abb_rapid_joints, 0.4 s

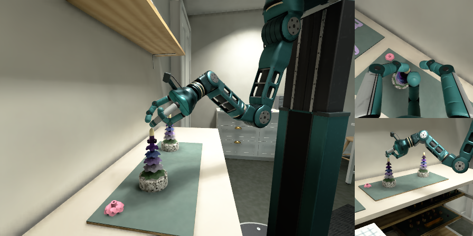R joints -6 9 119 32 -66 96, 594 84 1043, 79 -8 -60, -21 -97 -15, 27, tips 0 -20 144, 20 12 152, 19 -11 99. Torso joints 736. Camera 628 578 1149, -22 -96 -18, -97 22 -1
MoveAbsJ [-5.9,9.2,118.5,32.0,-66.1,96.0], vmax, fine, tool0;
g_MoveTo 27.0;
Set_thumb [0.0,-20.2,143.9];
Set_index [20.2,11.6,152.1];
Set_middle [19.0,-11.0,99.5];
Set_torso [735.8];

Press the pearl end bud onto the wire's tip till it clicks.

MoveAbsJ [-4.4,7.7,116.8,35.2,-62.0,92.5], vmax, fine, tool0;
Set_thumb [0.0,-20.7,144.1];
Set_index [20.5,11.7,152.2];
Set_middle [19.1,-11.0,99.8];
